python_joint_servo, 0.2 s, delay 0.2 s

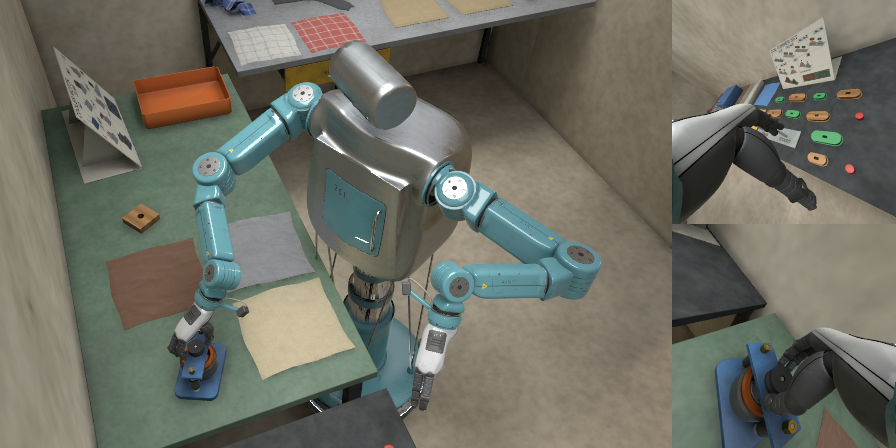R joints 76 15 -92 71 38 -67 79, 604 -79 122, 1 1 -100, 98 -18 0, 49, tips 14 13 124, 20 77 125, 4 77 125. L joints 64 91 -48 129 64 -83 66, 400 430 332, 0 0 -100, -88 -47 0, 96, tips 15 12 123, 21 -106 124, 4 -106 125. Torso joints 391. Base. Camera 1042 723 1512, -52 -44 -73, -67 74 3
right.servo_j([1.327, 0.261, -1.598, 1.236, 0.667, -1.175, 1.383])
right.gripper.move(0.049)
right.move_thumb(0.014, 0.013, 0.124)
right.move_index(0.020, 0.077, 0.125)
right.move_middle(0.004, 0.077, 0.125)
left.servo_j([1.119, 1.592, -0.842, 2.246, 1.121, -1.452, 1.145])
left.gripper.move(0.096)
left.move_thumb(0.015, 0.012, 0.123)
left.move_index(0.021, -0.106, 0.124)
left.move_middle(0.004, -0.106, 0.125)
torso.move(0.391)
base.move(0.000, 0.000, 0.000)

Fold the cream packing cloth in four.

right.servo_j([1.329, 0.262, -1.597, 1.240, 0.669, -1.179, 1.382])
right.gripper.move(0.056)
right.move_thumb(0.015, 0.011, 0.125)
right.move_index(0.021, 0.082, 0.125)
right.move_middle(0.004, 0.083, 0.125)
